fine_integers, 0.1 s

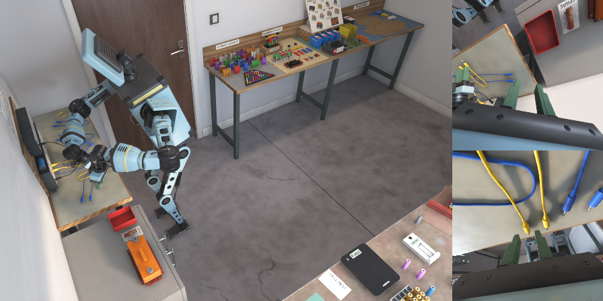R 362 44 38, -57 4 -82, -8 -100 0, 30. L 417 377 233, 20 -16 -97, 61 79 0, 30. Base. Camera 435 1616 1432, -37 -63 -68, -85 52 -2
36199,4356,3799,-29743,1135,9357,2967,41672,37668,23282,9303,27374,-1278,3018,0,0,0

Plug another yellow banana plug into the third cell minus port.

36058,4320,2002,-29717,1010,9273,2967,41672,37655,23305,9304,27370,-1278,3018,23,4,3
